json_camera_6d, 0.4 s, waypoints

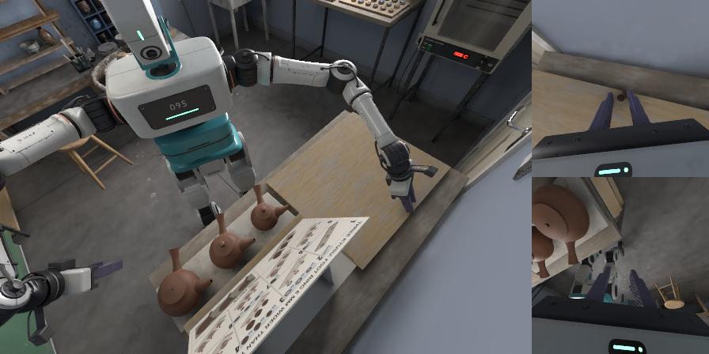R -430 243 651, 5 13 99, -99 11 4, 45. L 509 96 840, 52 63 57, -44 77 -45, 33. Base. Camera 836, -9 -54 -84
{"right": {"position": [-0.430, 0.243, 0.651], "rotation": [0.107, 0.985, -0.136, -0.993, 0.113, 0.036], "gripper": 0.045}, "left": {"position": [0.509, 0.096, 0.840], "rotation": [0.728, 0.012, -0.686, -0.441, 0.774, -0.455], "gripper": 0.033}, "base": [0.000, 0.000, 0.000]}

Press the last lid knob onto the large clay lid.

{"right": {"position": [-0.430, 0.243, 0.651], "rotation": [0.107, 0.985, -0.135, -0.993, 0.113, 0.036], "gripper": 0.045}, "left": {"position": [0.508, 0.096, 0.840], "rotation": [0.728, 0.012, -0.686, -0.442, 0.773, -0.455], "gripper": 0.000}, "base": [0.000, 0.000, 0.000]}
